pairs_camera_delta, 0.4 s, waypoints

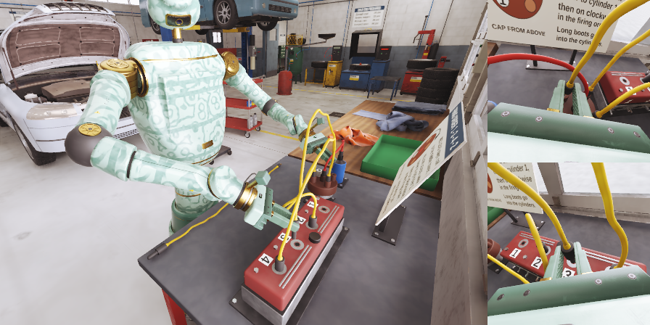R 123 149 571, 88 47 9, -15 45 -88, 20. L 336 -9 883, 55 72 -43, -80 29 -53, 15. Base. Camera 588, -2 -89 -46

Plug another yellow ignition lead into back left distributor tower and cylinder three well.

R: position x=-1 y=+0 z=+0 rotation rx=-0.1 ry=+0.4 rz=+0.3 grip=-20 | L: position x=+0 y=+0 z=+0 rotation rx=+0.2 ry=+0.2 rz=+0.0 grip=-15 | base forward=+0 left=-1 turn_left=+0.0
